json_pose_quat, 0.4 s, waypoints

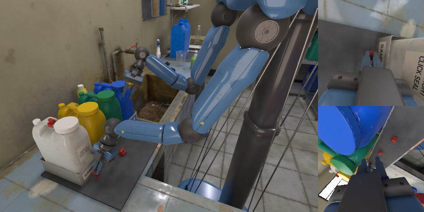R 517 -118 594, 35 31 -88, -87 -23 -43, 27. L 594 193 384, 37 29 -88, 90 -33 27, 11. Base. Camera 260 671 1039, 9 -84 -53, -99 -10 -1
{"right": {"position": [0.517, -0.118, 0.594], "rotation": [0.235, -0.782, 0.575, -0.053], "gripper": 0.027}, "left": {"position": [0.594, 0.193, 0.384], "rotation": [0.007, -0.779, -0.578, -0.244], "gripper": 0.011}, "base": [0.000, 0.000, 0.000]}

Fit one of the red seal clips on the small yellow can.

{"right": {"position": [0.480, -0.100, 0.491], "rotation": [0.114, -0.903, 0.386, -0.151]}, "left": {"position": [0.580, 0.184, 0.480], "rotation": [0.027, -0.801, -0.546, -0.244], "gripper": 0.000}}
